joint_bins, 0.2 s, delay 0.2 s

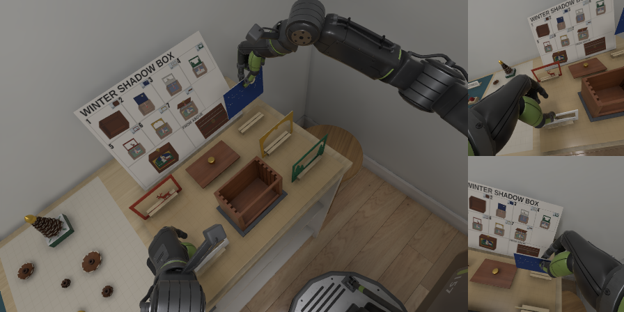R joints 71 31 -46 81 51 -76 52, 656 -156 243, 10 38 -92, 99 -16 4, 0, tips 15 39 124, 17 51 125, 6 44 64, -10 41 57, -22 41 52. L joints 33 48 -25 131 42 -90 64, 454 198 163, 10 -30 -95, -98 -18 -5, 20, tips 15 -22 124, 15 -71 126, 6 -43 74, -10 -41 66, -21 -39 60. Torso joints 451. Base. Camera 229 161 728, 48 -26 -84, -66 -74 -15

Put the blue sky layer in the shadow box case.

123 124 125 153 120 115 153 1 128 128 128 128 128 128 128 128 128 127 129 127 128 128 128 127 128 128 128 128 129 128 53 128 128 128 128 128 128 128 128 128 128 128 128 128 128 128 129 128 128 128
